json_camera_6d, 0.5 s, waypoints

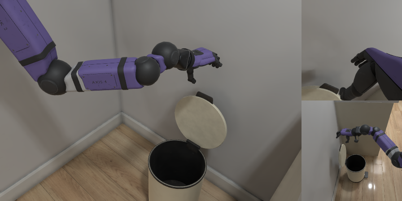R 182 -102 837, 35 52 78, 70 -70 15, 77, tips 15 2 122, 21 93 122, 4 94 123, -12 94 120, -28 93 103. Camera 1177, 0 -78 -63
{"arm": {"position": [0.182, -0.102, 0.837], "rotation": [-0.623, -0.492, 0.609, 0.701, -0.696, 0.155], "gripper": 0.077, "thumb": [0.015, 0.002, 0.122], "index": [0.021, 0.093, 0.122], "middle": [0.004, 0.094, 0.123], "ring": [-0.012, 0.094, 0.120], "little": [-0.028, 0.093, 0.103]}}

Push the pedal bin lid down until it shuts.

{"arm": {"position": [0.182, -0.046, 0.882], "rotation": [-0.623, -0.491, 0.609, 0.701, -0.696, 0.155], "gripper": 0.077, "thumb": [0.015, 0.002, 0.122], "index": [0.021, 0.093, 0.122], "middle": [0.004, 0.094, 0.123], "ring": [-0.012, 0.094, 0.120], "little": [-0.028, 0.094, 0.102]}}
